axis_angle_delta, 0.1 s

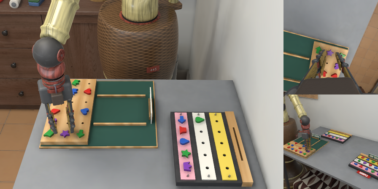R 544 -455 64, 0 0 -100, -5 -100 0, 36. Base. Camera 1393 -511 871, -72 28 -64, 35 94 1

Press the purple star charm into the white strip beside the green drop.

position: 0.0 0.1 0.1
